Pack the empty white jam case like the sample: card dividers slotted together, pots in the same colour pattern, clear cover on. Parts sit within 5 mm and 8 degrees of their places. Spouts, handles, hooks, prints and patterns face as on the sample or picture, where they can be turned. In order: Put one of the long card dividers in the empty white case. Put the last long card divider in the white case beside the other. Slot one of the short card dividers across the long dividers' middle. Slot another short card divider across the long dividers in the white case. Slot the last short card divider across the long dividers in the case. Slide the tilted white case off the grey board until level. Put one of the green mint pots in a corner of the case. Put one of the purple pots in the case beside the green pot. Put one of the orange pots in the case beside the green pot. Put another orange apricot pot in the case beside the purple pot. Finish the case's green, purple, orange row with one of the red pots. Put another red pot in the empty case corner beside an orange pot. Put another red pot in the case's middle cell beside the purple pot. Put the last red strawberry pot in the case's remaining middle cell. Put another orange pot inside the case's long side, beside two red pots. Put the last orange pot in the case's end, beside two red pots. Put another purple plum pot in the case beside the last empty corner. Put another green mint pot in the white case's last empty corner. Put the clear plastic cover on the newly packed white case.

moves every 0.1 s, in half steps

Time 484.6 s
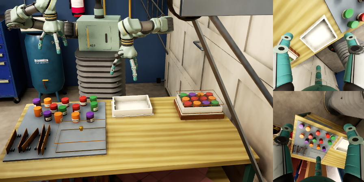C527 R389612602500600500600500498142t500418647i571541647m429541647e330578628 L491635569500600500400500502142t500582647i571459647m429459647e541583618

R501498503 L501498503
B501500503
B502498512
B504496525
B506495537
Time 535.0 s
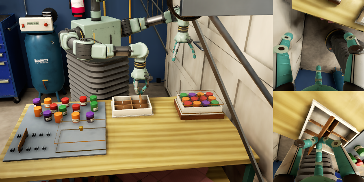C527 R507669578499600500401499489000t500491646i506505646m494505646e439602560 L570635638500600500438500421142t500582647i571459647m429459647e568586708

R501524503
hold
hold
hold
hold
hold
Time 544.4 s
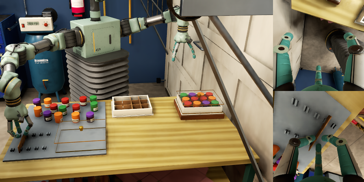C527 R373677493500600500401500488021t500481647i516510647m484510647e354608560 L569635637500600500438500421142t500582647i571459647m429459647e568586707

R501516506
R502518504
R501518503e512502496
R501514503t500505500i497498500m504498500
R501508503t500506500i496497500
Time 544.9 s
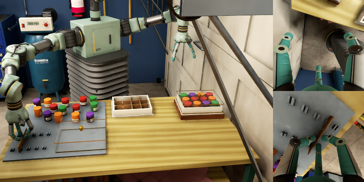C527 R373681493499600500401499488018t500484647i515509647m485509647e354609560 L569635637500600500438500421142t500582647i571459647m429459647e568586707

R501504503t500506500i496497500m504497500
Rt500506500i495497500m505497500
Rt500506500i495497500
Rt500506500i495497500m505497500
Rt500500499i499499499m505497499
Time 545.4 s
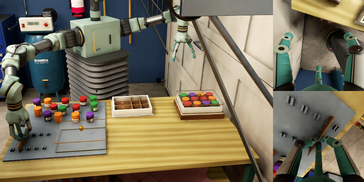C527 R373682493500600500401500488006t500490648i510506648m490506648e354609560 L569635637500600500438500421142t500582647i571459647m429459647e568586707

Rt500500499m506496499
R499498504t500504498i497498498m503498498
Rt500510496i492495496m506496496
Rt500515493i486491492m511492492
R501484503t500516491i484489489m515489489
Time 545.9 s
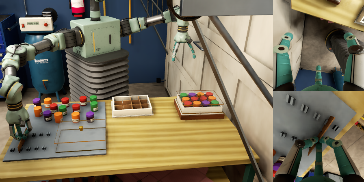C527 R373682493500600500401500488001t500492647i506506646m493506646e354609560 L569635637500600500438500421142t500582647i571459647m429459647e568586707

R501464503i486489491
R507436507t500515492
R519408518
R544402535i487489491m513489490
R572418557
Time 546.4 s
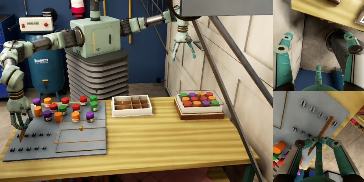C527 R378668496500600500401500488000t500492647i506505646m494505646e352604562 L569635637500600500438500421142t500582647i571459647m429459647e568586707

R596448576
R609474585
R613488590
R615496591i485490490m515490490
R616496592
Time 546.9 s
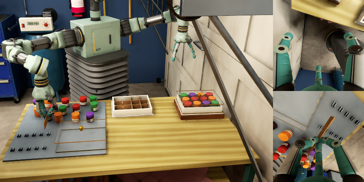C527 R401664514499600499401499488000t500492647i506505646m494505646e350602563 L569635637500600500438500421142t500582647i571459647m429459647e568586707

R616496592
R616496592e545486477
R615498591
R615498591
R615498591501500498500
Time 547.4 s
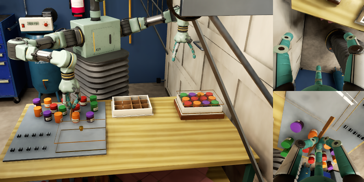C527 R423663530499600499401499488000t500492647i506506646m494506646e359600558 L569635637500600500438500421142t500582647i571459647m429459647e568585707

R616498589
R616496589
R615496591
R615496591
R615498591
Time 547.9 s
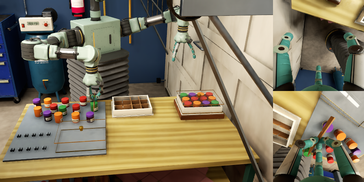C527 R450663551499600500401499488000t500492647i506506646m494506646e378599552 L569635637500600500438500421142t500582647i571459647m429459647e568585707

R615498591
R615498591
R616500589
R609510585
R598526577
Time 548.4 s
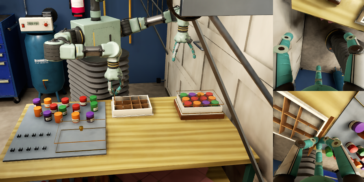C527 R474664569499600500401499488000t500492647i506506646m494506646e404599551 L569635638500600500438500421142t500582647i571459647m429459647e568585707

R574540561
R546548539
R521540519
hold
hold
